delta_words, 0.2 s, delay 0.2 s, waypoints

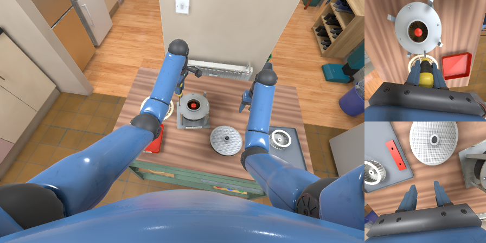R 326 704 459, -1 100 0, -97 -1 23, 44. L -15 630 534, -1 100 -1, -46 -1 -89, 27. Base. Head -1 61. Camera 873, 0 87 49, 100 0 0

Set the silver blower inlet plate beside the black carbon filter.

R away 1 L down 1 ccw 45 close 27 B500501500
